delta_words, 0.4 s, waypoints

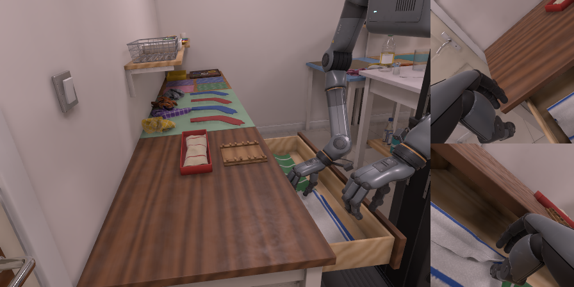R 265 605 866, -22 97 -2, -97 -22 -8, 29, tips 17 24 124, 26 69 125, 6 71 125, -15 71 121. L 315 431 543, -8 100 0, 99 9 8, 35, tips 17 -21 123, 26 -72 125, 6 -72 125, -15 -72 121. Base. Camera 1325, -3 41 91, 100 8 0

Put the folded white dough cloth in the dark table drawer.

R right 0 ccw 1 close 17t500508500i499489500m500490500r500491500 L tipaway 0t500500500i500500500m500501500r500501500
